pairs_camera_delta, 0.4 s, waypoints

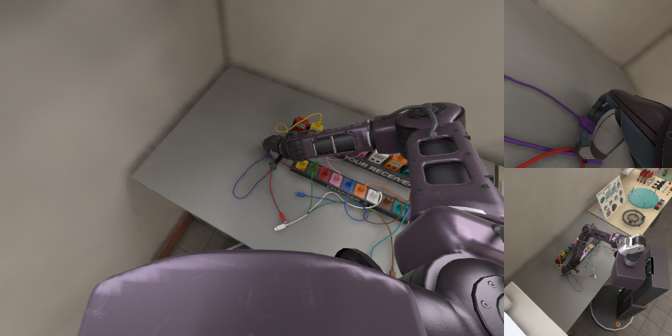R 65 -47 732, -1 44 90, -52 -77 37, 15, tips 14 20 91, 14 59 92, 6 36 62, -8 34 56, -18 33 50. Base. Head 0 63. Camera 1433, 0 -45 -89

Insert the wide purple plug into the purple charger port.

position x=+0 y=+1 z=+2 grip=+1 thumb thumb_x=+0 thumb_y=+1 thumb_z=+0 index index_x=+0 index_y=+0 index_z=+0 middle middle_x=+0 middle_y=+0 middle_z=-1 ring ring_x=+0 ring_y=+0 ring_z=+0 little little_x=+0 little_y=+0 little_z=+0 | base forward=+0 left=+0 turn_left=+0.0 | head pan=+0.1 tilt=-0.1
